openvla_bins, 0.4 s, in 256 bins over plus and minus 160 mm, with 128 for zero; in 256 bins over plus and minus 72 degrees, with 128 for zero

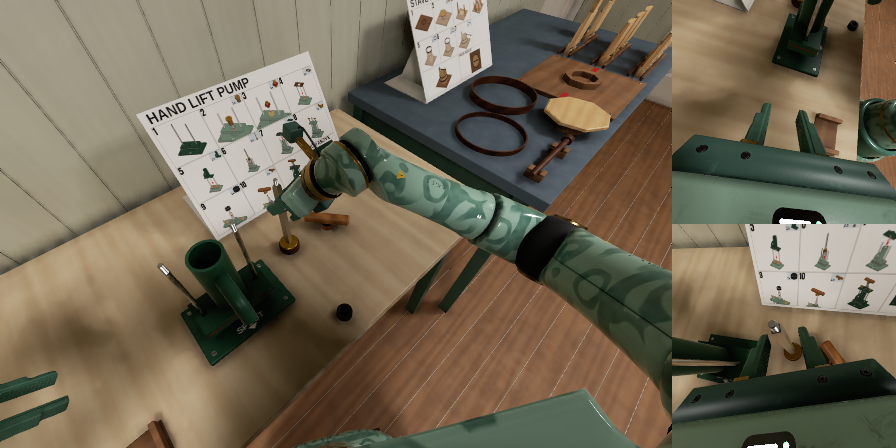R -104 -44 567, -61 19 77, 47 -69 55, 40. L -393 233 408, 48 2 88, 74 53 -41, 36. Base. Head -12 52. Camera 584, 0 -62 -79

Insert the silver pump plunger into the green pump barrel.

128 129 129 128 128 128 92 128 128 128 128 128 128 83 128 128 128 128 128
